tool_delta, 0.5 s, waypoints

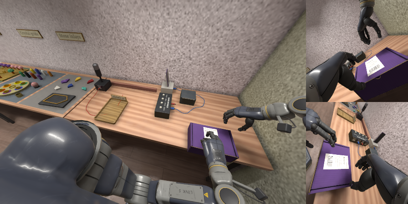R 413 455 295, 0 100 0, -72 0 70, 51, tips 15 14 124, 21 79 125, 4 80 125, -12 81 122, -27 82 111. L 269 492 207, 13 82 56, -19 57 -80, 70, tips 14 -4 125, 24 -89 126, 6 -89 126, -10 -40 66, -22 -39 59. Base. Head 30 44. Camera 626, 0 70 72, 100 0 0

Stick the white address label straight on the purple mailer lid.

R485528516500500500485t500507500i501492500m500490500r500489500l499508498 L539519540500500499499t500500500i500500500m500500500r500500500l500500500 B499500500
